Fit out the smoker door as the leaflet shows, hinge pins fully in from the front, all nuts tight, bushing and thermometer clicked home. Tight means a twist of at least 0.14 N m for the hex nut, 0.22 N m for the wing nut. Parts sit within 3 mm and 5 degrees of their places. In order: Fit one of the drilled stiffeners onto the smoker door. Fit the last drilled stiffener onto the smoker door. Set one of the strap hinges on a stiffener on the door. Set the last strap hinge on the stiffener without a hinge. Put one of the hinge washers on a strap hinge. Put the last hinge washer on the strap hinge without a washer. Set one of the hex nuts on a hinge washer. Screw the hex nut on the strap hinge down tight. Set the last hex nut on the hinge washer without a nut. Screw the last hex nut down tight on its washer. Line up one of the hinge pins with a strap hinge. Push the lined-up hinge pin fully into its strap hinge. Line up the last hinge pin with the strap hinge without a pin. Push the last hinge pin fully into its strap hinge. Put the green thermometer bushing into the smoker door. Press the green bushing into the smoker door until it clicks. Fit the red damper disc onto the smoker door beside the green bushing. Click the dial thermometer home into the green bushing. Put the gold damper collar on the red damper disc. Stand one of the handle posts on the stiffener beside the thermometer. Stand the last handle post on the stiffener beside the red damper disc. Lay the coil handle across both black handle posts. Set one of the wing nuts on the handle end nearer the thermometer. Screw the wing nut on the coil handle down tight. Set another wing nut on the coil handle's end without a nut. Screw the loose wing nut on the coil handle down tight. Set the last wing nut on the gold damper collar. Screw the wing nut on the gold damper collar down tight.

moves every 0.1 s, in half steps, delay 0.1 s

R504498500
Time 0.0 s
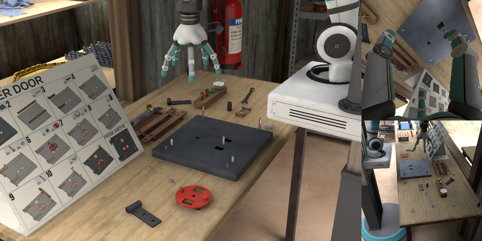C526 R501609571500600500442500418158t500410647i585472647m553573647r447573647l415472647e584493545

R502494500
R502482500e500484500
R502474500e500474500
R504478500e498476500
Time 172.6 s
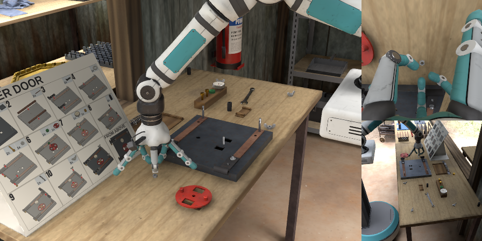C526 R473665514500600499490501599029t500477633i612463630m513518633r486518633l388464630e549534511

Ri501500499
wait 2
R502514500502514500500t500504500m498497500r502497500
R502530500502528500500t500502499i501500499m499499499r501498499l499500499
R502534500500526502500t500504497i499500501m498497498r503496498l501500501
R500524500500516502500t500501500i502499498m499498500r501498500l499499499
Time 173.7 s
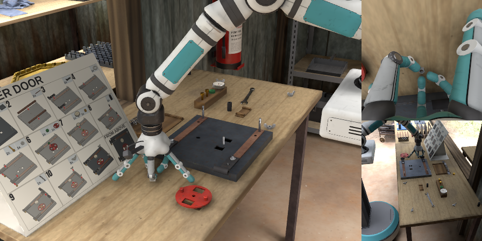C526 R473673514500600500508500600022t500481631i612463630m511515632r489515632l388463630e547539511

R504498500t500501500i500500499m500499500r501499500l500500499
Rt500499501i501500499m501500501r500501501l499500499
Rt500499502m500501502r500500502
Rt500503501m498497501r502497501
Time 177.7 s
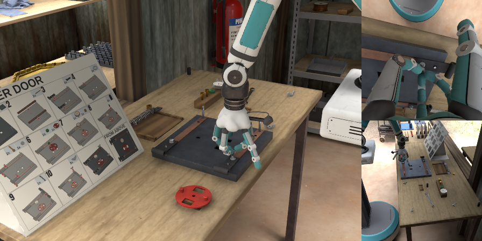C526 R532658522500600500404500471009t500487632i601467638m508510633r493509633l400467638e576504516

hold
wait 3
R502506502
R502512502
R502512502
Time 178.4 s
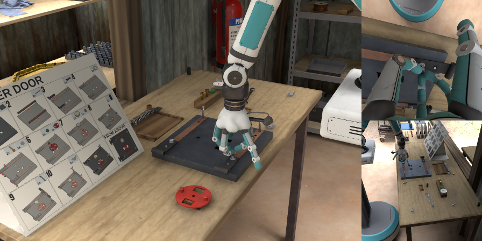C526 R532659522500600500404500471009t500487632i601467638m508510633r493509633l400467638e575504516

R502508502
R502506500
R502506500
R502506500
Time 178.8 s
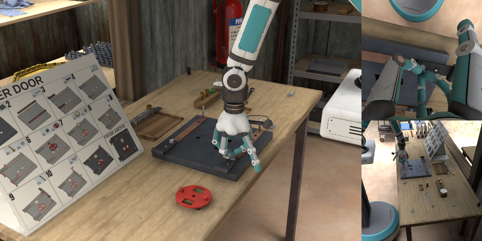C526 R532661523500600500404500471009t500487632i601467638m508510633r493509633l400467638e573505516

R502504500
Rm498498498l499500500
Rt500501500
hold
Rr502499499
R504500500
R504500500500502500500
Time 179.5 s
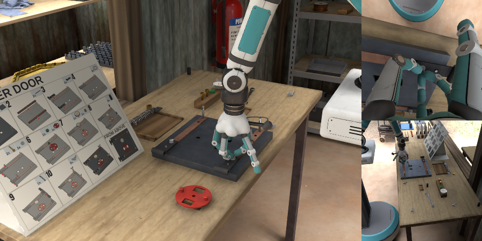C526 R531662522500600500404500471008t500487632i601467638m508510632r493509633l398467638e572506516

R504500500500506500500
R504500500500526500500
R504500500500548500500
R504500500500574500500
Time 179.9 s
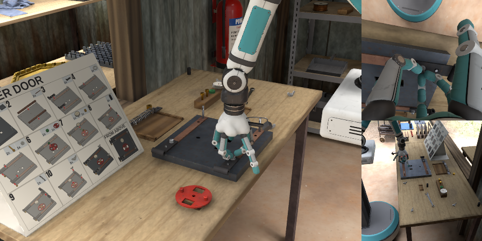C526 R531662522500600500402500479009t500487632i601467638m508510632r493509633l398467638e572506516

R504500500500594500500
R502500500500604500500
R502500500500606502500
R502500500500606502500
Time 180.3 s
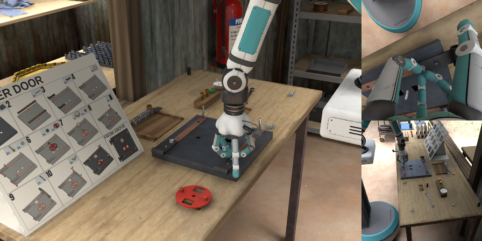C526 R532662523500600500409500542009t500487633i601467638m508510632r493510633l398467638e572506516

R502500500500604500500
R502500500500604500500
R502500500500604502500
R502500500500604502500
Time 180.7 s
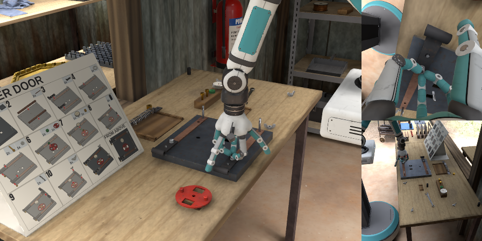C526 R532662522500600501466500594009t500487633i601467638m508510632r493510633l398467638e572506516

R502500500498604502500
R502500500498604500500
R502500502500604500500t500502498r500498499
R502500502500604500500
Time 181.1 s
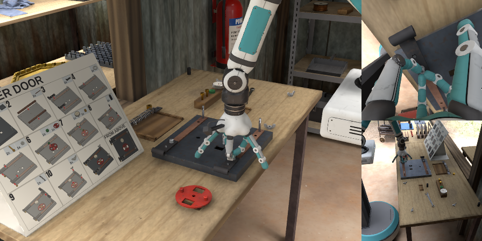C526 R532662522500600500542500591009t500487633i601467638m508510632r494510633l398467638e572506516

R502500500500604502500
R502500500500588502500
R502500500500548500500
hold
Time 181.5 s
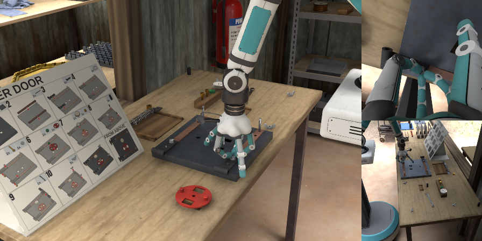C526 R532663522500600500592500539009t500487632i601467638m508510632r493510633l398467638e572506516

R502500502500502500500
hold
hold
R502500500500496500500t500501500m499499500r500499500
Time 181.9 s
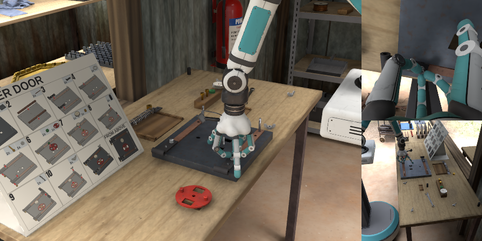C526 R532663522500600500595500532009t500487632i601467638m507510632r493510633l398467638e572506516

R502500500500492500500t500501500m500499500
R502500500500474500500t500499500m500501500r500501500
R502500500500450500500m501501500r500501500
R502500500500424500500t500498500r499502500
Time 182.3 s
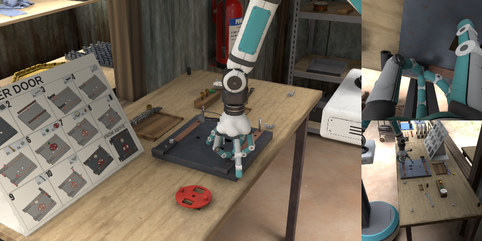C526 R532662522500600500592500540009t500487632i601467638m508510632r492510633l398467638e572506516

R502500502500404500500t500498500m501502500
R502498502500396500500m501502500r499502500
R502498500500396500500
R502498500500396500500i505498497m501501500l495499497
